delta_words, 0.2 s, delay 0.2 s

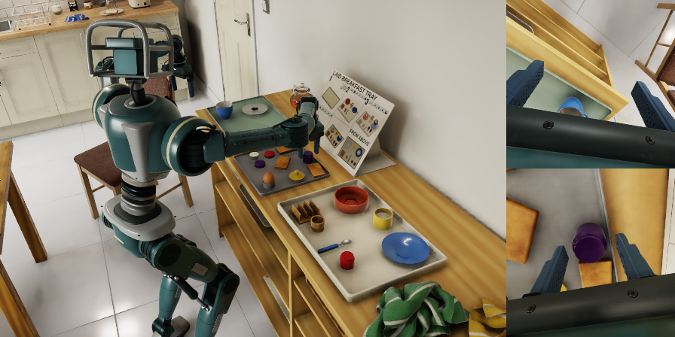R 160 930 1518, 0 100 1, 93 0 37, 60. L -353 761 1811, 0 100 0, -72 0 70, 110. Base. Camera 976, -3 55 84, 100 6 0

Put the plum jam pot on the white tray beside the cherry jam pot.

R down 14 tipaway 0 L right 0 B500500500
